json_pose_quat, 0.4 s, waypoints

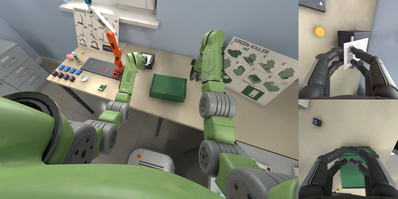R 635 -146 149, 0 0 -100, -100 -4 0, 4, tips 18 -10 147, 18 10 147, -18 9 146, -18 -10 147. L 754 221 79, 69 -2 -72, 72 -3 69, 10, tips 18 12 147, 18 -13 147, -18 -16 146, -18 14 146. Base. Camera 99 16 722, 48 12 -87, 24 -97 0
{"right": {"position": [0.635, -0.146, 0.149], "rotation": [0.000, 0.720, -0.694, 0.001], "gripper": 0.004, "thumb": [0.018, -0.010, 0.147], "index": [0.018, 0.010, 0.147], "middle": [-0.018, 0.009, 0.146], "ring": [-0.018, -0.010, 0.147]}, "left": {"position": [0.754, 0.221, 0.079], "rotation": [0.269, 0.668, 0.644, 0.260], "gripper": 0.010, "thumb": [0.018, 0.012, 0.147], "index": [0.018, -0.013, 0.147], "middle": [-0.018, -0.016, 0.146], "ring": [-0.018, 0.014, 0.146]}, "base": [0.000, 0.000, 0.000]}

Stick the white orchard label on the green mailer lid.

{"right": {"gripper": 0.003, "index": [0.018, 0.010, 0.146], "middle": [-0.018, 0.010, 0.146], "ring": [-0.018, -0.010, 0.146]}, "left": {"position": [0.754, 0.221, 0.081], "gripper": 0.004, "thumb": [0.018, 0.013, 0.147], "index": [0.018, -0.006, 0.147], "middle": [-0.018, -0.010, 0.146], "ring": [-0.018, 0.007, 0.147]}}
